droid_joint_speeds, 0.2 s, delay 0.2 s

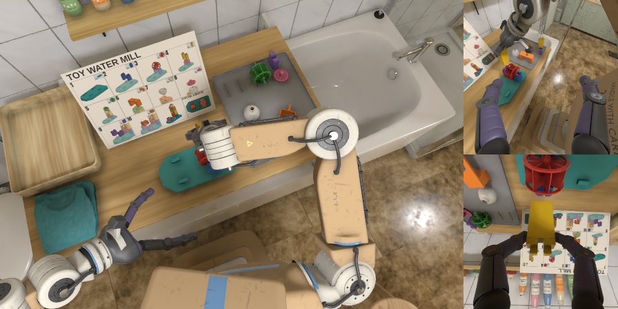R joints 123 15 -108 103 -72 -8 87, 505 -137 1069, 57 1 -82, -2 100 0, 37, tips 0 -27 145, 0 27 146. L joints 98 32 -40 144 -74 5 -115, 275 16 1215, 25 -82 -52, -89 -40 21, 126, tips 0 75 146, 0 -74 147. Torso joints 507. Base. Camera 141 -80 1880, 30 -12 -95, -37 -93 0

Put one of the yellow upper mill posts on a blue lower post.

[-0.11, -0.02, -0.05, 0.02, 0.02, -0.14, 0.04, 0.82, 0.000, 0.000, 0.000, 0.000, 0.000, 0.000, 0.00, 0.00, 0.00, 0.00, 0.00, 0.00, 0.00, 0.00, 0.000, 0.000, 0.000, 0.000, 0.000, 0.000, 0.000, 0.000, 0.000, 0.00]
